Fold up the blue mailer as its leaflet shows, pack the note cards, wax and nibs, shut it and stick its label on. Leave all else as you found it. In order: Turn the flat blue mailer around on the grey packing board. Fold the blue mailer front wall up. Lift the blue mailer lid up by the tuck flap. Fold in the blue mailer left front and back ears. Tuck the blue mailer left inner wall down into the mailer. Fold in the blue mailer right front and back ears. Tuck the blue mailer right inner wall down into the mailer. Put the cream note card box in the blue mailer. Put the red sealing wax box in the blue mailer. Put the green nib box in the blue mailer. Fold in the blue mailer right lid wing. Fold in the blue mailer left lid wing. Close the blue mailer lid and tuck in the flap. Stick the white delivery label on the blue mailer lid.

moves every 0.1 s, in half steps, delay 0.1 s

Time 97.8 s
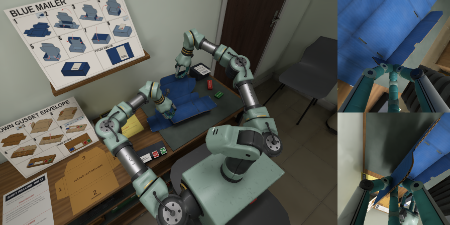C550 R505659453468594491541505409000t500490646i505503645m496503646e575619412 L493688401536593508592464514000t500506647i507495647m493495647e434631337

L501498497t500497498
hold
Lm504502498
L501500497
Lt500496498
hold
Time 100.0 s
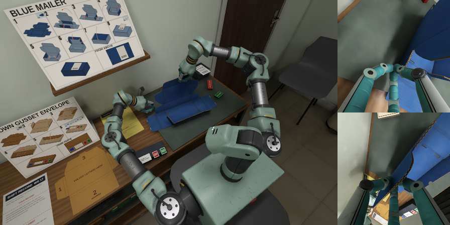C550 R510657442467593514539527412000t500490645i505503645m496503646e595617412 L462701430559573534580440490000t500507646i507495647m493495647e431655338

L530510462504498500500
L517498430510496501500
L523494428514494500500
L541496438521492503500
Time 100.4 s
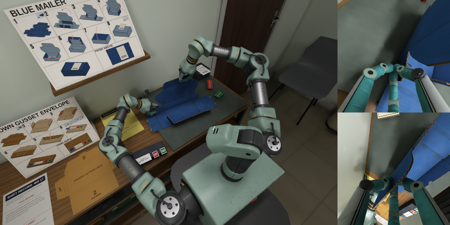C550 R510657442467593514539527412000t500490646i505503645m496503646e595617412 L467703426558572538580441489000t500506646i507495647m493495647e428658334

L556494450523492507500e459504450
L568492466523492509500
L574492481521492510500
L575494502521490510500
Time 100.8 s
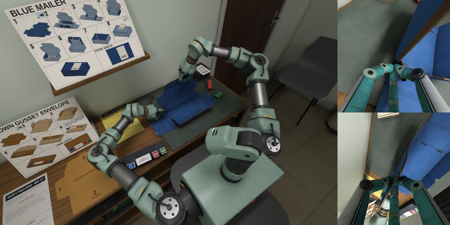C550 R510657442467593514539527412000t500490646i505503646m496504646e595618412 L477702418553568550583446485000t500506646i507495647m493495647e419659323

R499498498 L570494520522488512500
L559496529526488514500i496502498
L545496533527488516500
L530498533526488514500t500486492i483511488m518511488
